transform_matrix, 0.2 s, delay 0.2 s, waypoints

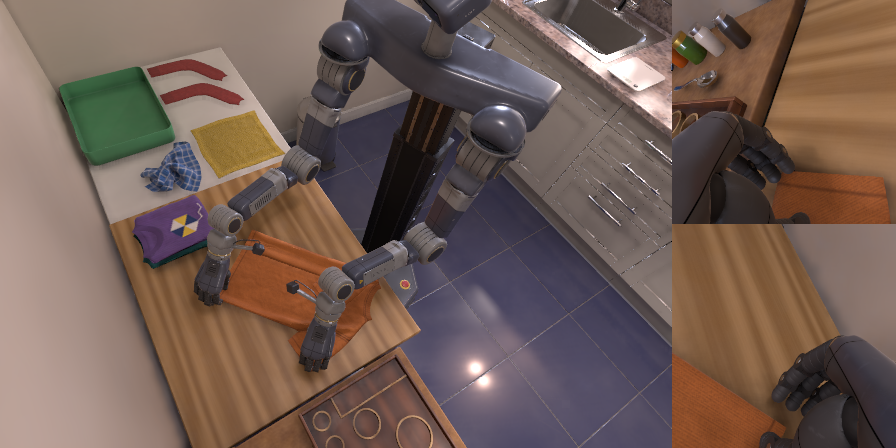R 617 -162 841, 0 0 -100, 94 35 0, 26, tips 15 26 124, 21 67 125, 4 68 125, -12 68 122, -27 70 109. L 579 134 839, 0 1 -100, -94 -35 0, 35, tips 15 -22 124, 21 -72 126, 4 -72 125, -13 -72 122, -28 -74 109. Base. Camera 846 295 1945, -48 -27 -84, -62 78 10
right matrix: -0.349 0.937 -0.004 0.617 0.937 0.349 0.000 -0.162 0.002 -0.003 -1.000 0.841; gripper: 0.026; thumb: 0.015 0.026 0.124; index: 0.021 0.067 0.125; middle: 0.004 0.068 0.125; ring: -0.012 0.068 0.122; little: -0.027 0.070 0.109
left matrix: 0.348 -0.937 0.000 0.579 -0.937 -0.348 0.006 0.134 -0.006 -0.002 -1.000 0.839; gripper: 0.035; thumb: 0.015 -0.022 0.124; index: 0.021 -0.072 0.126; middle: 0.004 -0.072 0.125; ring: -0.013 -0.072 0.122; little: -0.028 -0.074 0.109
base: 0.000 0.000 0.000

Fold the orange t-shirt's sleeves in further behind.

right matrix: -0.348 0.938 0.001 0.617 0.938 0.348 0.000 -0.162 -0.001 0.001 -1.000 0.821; middle: 0.004 0.067 0.125
left matrix: 0.349 -0.937 0.000 0.579 -0.937 -0.349 0.006 0.134 -0.006 -0.002 -1.000 0.821; index: 0.022 -0.072 0.125; middle: 0.004 -0.071 0.125
base: 0.000 0.000 -0.001
